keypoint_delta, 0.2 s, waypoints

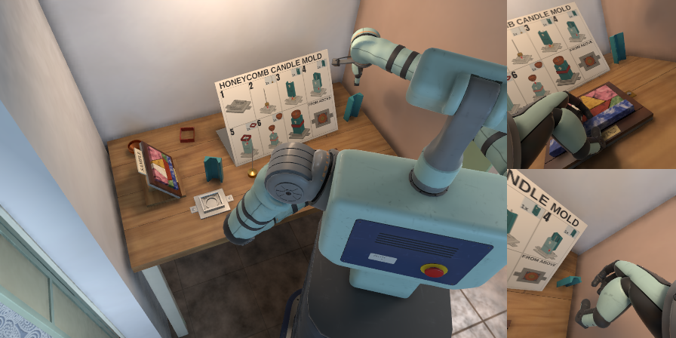R 327 801 978, 11 99 -9, 21 6 98, 16, tips 14 20 91, 14 60 92, 5 36 62. L 256 1056 788, 39 90 19, 36 4 -93, 8, tips 15 -25 90, 15 -52 91, 5 -38 53. Base. Camera 1077, 0 79 61, 100 0 0

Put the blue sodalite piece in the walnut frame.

R500500500499500496501500504t500500500i500500500m500500500 L499501503497499507502500493t501494498i501505498m500500500 B500500500
